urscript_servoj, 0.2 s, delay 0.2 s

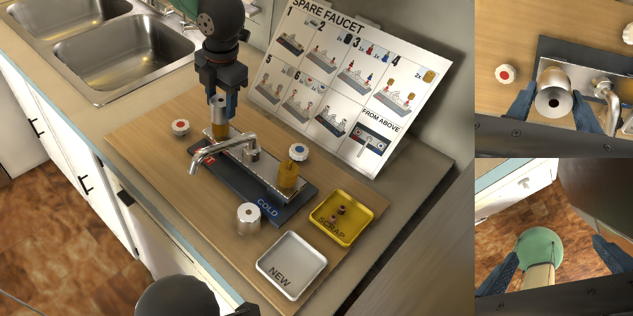R joints -8 27 -11 132 28 -115 29, 468 -276 981, 0 0 -100, 0 -100 0, 110. L joints 91 35 -115 102 -95 66 -99, 748 117 1065, 0 0 -100, 22 -98 0, 51. Torso joints 946. Base. Camera 451 -398 1575, 37 54 -75, 85 -53 3
servoj([-0.1315, 0.4786, -0.1983, 2.3005, 0.4812, -2.0041, 0.5026]) # right
rq_move(0) # right
servoj([1.5810, 0.6121, -2.0033, 1.7799, -1.6635, 1.1467, -1.7326]) # left
rq_move(136) # left
set_torso([0.946])
set_base([0.000, 0.000, 0.0000])

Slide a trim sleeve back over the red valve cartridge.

servoj([1.5697, 0.6097, -2.0061, 1.7727, -1.6733, 1.1377, -1.7318]) # left
rq_move(162) # left
set_base([0.000, 0.000, -0.0001])
